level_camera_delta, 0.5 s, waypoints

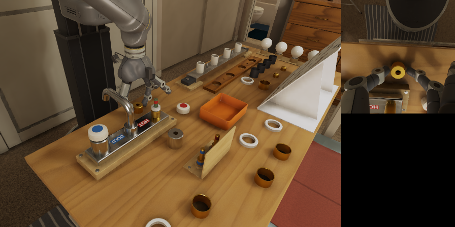R -92 440 637, 0 100 -1, 65 0 76, 41, tips 0 -33 176, 30 123 158, 0 31 178, -30 124 158. Base. Camera 468, 3 60 80, 100 -4 0

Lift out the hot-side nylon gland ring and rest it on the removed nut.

R509439489502500499492t500504499i500501499m500493498r500499501 B500500500
